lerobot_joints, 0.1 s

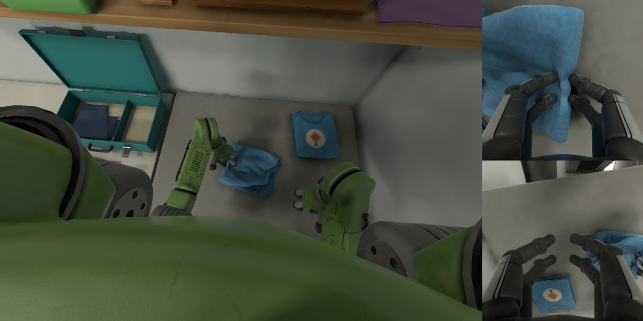R joints -7 -66 52 127 117 151 34, 214 -180 965, 0 0 -100, 0 100 0, 19, tips 18 -18 146, 18 18 147, -18 18 146, -18 -18 146. L joints -3 -28 38 83 157 115 49, 364 120 798, -3 -26 -97, 11 96 -26, 15, tips 19 15 146, 18 -15 147, -18 -16 147, -18 16 146. Torso joints 782. Base. Camera 84 11 1602, 35 7 -94, 20 -98 0
{"right_j1.pos": -7.0, "right_j2.pos": -65.6, "right_j3.pos": 51.9, "right_j4.pos": 127.4, "right_j5.pos": 117.2, "right_j6.pos": 151.3, "right_j7.pos": 34.3, "right_grip.pos": 15, "right_thumb_x.pos": 18.2, "right_thumb_y.pos": -17.5, "right_thumb_z.pos": 146.4, "right_index_x.pos": 18.4, "right_index_y.pos": 17.9, "right_index_z.pos": 146.5, "right_middle_x.pos": -18.4, "right_middle_y.pos": 17.7, "right_middle_z.pos": 146.5, "right_ring_x.pos": -18.4, "right_ring_y.pos": -18.1, "right_ring_z.pos": 146.3, "left_j1.pos": -2.5, "left_j2.pos": -28.3, "left_j3.pos": 38.3, "left_j4.pos": 83.0, "left_j5.pos": 156.7, "left_j6.pos": 115.3, "left_j7.pos": 48.7, "left_grip.pos": 12, "left_thumb_x.pos": 18.6, "left_thumb_y.pos": 15.4, "left_thumb_z.pos": 146.2, "left_index_x.pos": 18.4, "left_index_y.pos": -15.5, "left_index_z.pos": 146.6, "left_middle_x.pos": -18.4, "left_middle_y.pos": -15.7, "left_middle_z.pos": 146.7, "left_ring_x.pos": -18.4, "left_ring_y.pos": 15.7, "left_ring_z.pos": 146.5, "t1.pos": 782.0, "forward.pos": 0.0, "left.pos": 0.0, "turn_left.pos": 0.0}

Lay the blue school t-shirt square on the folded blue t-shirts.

{"right_j1.pos": -7.0, "right_j2.pos": -65.6, "right_j3.pos": 52.0, "right_j4.pos": 127.3, "right_j5.pos": 117.2, "right_j6.pos": 151.4, "right_j7.pos": 34.3, "right_grip.pos": 15, "right_thumb_x.pos": 18.2, "right_thumb_y.pos": -17.6, "right_thumb_z.pos": 146.4, "right_index_x.pos": 18.4, "right_index_y.pos": 18.2, "right_index_z.pos": 146.4, "right_middle_x.pos": -18.4, "right_middle_y.pos": 17.9, "right_middle_z.pos": 146.4, "right_ring_x.pos": -18.4, "right_ring_y.pos": -17.4, "right_ring_z.pos": 146.2, "left_j1.pos": -2.5, "left_j2.pos": -28.0, "left_j3.pos": 37.8, "left_j4.pos": 82.7, "left_j5.pos": 157.9, "left_j6.pos": 114.7, "left_j7.pos": 48.9, "left_grip.pos": 5, "left_thumb_x.pos": 18.6, "left_thumb_y.pos": 11.4, "left_thumb_z.pos": 146.7, "left_index_x.pos": 18.4, "left_index_y.pos": -10.5, "left_index_z.pos": 146.6, "left_middle_x.pos": -18.4, "left_middle_y.pos": -10.7, "left_middle_z.pos": 146.7, "left_ring_x.pos": -18.4, "left_ring_y.pos": 10.7, "left_ring_z.pos": 146.5, "t1.pos": 781.9, "forward.pos": 0.0, "left.pos": 0.0, "turn_left.pos": 0.0}
